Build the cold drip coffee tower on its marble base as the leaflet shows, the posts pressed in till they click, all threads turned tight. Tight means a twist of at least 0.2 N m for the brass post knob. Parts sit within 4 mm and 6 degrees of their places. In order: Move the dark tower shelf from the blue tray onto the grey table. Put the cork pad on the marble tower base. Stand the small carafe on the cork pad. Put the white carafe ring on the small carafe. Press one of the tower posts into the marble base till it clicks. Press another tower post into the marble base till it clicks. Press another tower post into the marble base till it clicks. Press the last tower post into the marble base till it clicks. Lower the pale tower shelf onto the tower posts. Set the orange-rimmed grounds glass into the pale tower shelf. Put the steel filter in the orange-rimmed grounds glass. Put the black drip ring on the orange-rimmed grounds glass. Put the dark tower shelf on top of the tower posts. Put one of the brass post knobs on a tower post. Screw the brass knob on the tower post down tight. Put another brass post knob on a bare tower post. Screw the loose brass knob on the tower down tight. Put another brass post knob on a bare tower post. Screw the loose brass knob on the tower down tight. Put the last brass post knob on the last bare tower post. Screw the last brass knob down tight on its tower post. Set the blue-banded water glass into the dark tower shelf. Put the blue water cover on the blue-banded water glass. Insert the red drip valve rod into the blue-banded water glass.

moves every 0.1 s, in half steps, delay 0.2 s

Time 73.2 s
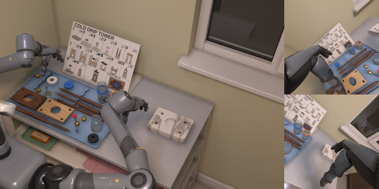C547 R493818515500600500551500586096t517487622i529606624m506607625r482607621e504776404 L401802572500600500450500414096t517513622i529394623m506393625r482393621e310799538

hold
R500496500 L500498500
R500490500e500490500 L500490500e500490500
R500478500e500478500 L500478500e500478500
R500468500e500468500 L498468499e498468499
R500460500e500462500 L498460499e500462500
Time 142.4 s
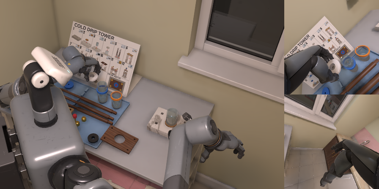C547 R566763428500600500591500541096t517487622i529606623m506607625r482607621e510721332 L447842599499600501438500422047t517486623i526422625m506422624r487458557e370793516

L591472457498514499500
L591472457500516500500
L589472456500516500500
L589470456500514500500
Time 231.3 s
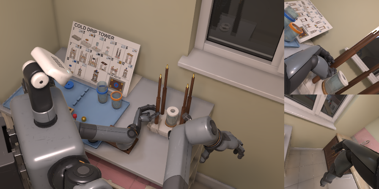C547 R566763428500600501591500541096t517487622i529606623m506607625r482607621e510721332 L522855554594498534534505406013t517468623i525438625m506439625r486457557e413815497

hold
hold
hold
L500508500
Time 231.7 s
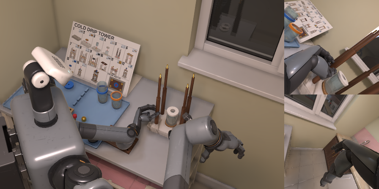C547 R566763428500600500591500541096t517487622i529606623m506607625r482607621e510721332 L522855554594499534534505406013t517468623i525438625m506439625r486457557e413815497

L500516500
L500524500
L498528499
L498528499
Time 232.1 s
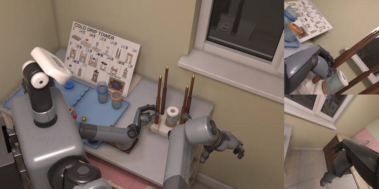C547 R566762428500600501591500541096t517487622i529606623m506607625r482607621e510721332 L523856554594497534534506406013t518468623i525438625m506439625r486457557e415815497

Lt504462481i498520492m500519490
L498516499
L497506501
L497498501
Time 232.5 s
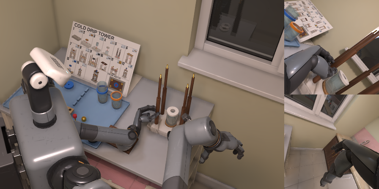C547 R565763428500600501591500541096t517487622i529606623m506607625r482607621e510721332 L523857554594497534534506406013t520468623i525438625m506439625r486457557e415815497

L497492501
hold
L500492500
hold
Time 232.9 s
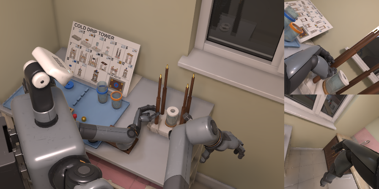C547 R566763428500600500591500541096t517487622i529606623m506607625r482607621e510721332 L523856554594499534534505406013t519468623i525438625m506439625r486457557e413816497

hold
L498498499500500500500
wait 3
Lt503475491i499513496m500512495
Lt500496499i500502499m500502499
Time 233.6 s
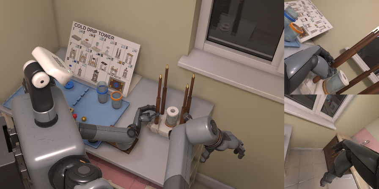C547 R566763428500600500591500541096t517487622i529606623m506607625r482607621e510721332 L522856554594499534534505406014t519469624i525438625m506439625r486457557e413815497

Lt500501500i500499500m500499500
Lt500501500i500498500m500498500
Lt500501500i500498500m500498500
Lt501501500i500498500m500498500
Lt500506500i501494500m500494500r500501503
Lt499513500i501489500m500489500r500502506
Lt499511500i501490500m500489500r500502507
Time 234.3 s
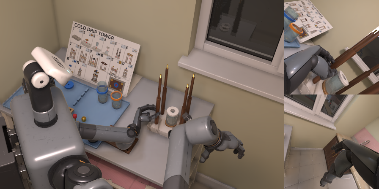C547 R566763428500600500591500541096t517487622i529606623m506607625r482607621e510721332 L522856554594499534534505406020t518472624i525435625m506436625r486457557e413815497

Lt499506500r500501506
Lr500500504
Lr500500503
hold
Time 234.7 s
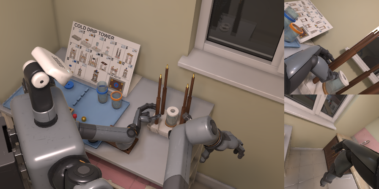C547 R566763428500600500591500541096t517487622i529606623m506607625r482607621e510721332 L522856554594499534534505406042t517483624i526424625m506424625r487460565e413815497

hold
L498500499
L494498498
L488496497
L479498494
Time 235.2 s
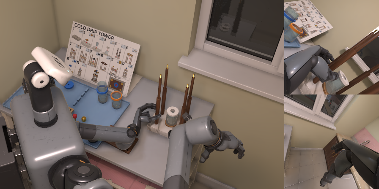C547 R566763428500600500591500541096t517487622i529606623m506607625r482607621e510721332 L522856553594499534534505406042t517482624i526424625m506424625r487460566e412815496

L469496492503502499500
L461490490504502500500
L462478493507504499500
L468466500513508499500
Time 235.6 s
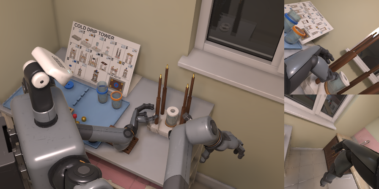C547 R566763428500600500591500541096t517487622i529606623m506607625r482607621e510721332 L517855552594499533533506406042t517482624i526424625m506424625r487460566e405815495

L477456508522512498500
L488450513526516500500
L495446517530518501500
L497444514530518501500
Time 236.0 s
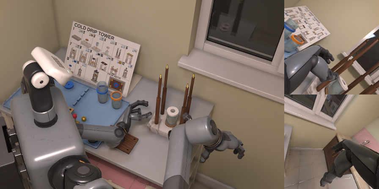C547 R566763428500600500591500541096t517487622i529606623m506607625r482607621e510721332 L511845552597495525525520405042t517482624i526424625m506424625r487460566e397813499

L496448509529518503500e475476550
L496452505530520506500
L495458502529520508500
L494466500526518511500
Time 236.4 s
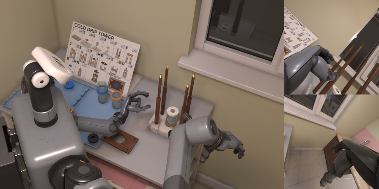C547 R566763428500600500591500541096t517487622i529606623m506607625r482607621e510721332 L510834554599494509511542410042t517482624i526424625m506424625r487460566e391808510

L493472497525516512500
L490476498526516515500
L486484498525514519500
L483492500524512521500
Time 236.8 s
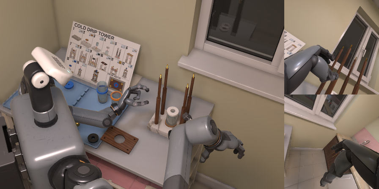C547 R566763428500600500591500541096t517487622i529606623m506607625r482607621e510721332 L508828553600504495494559420042t517482624i526424625m506424625r487460566e385801517

L480500502522510524500
L475508507520506525500
L470514509517504526500
L464522513516502530500
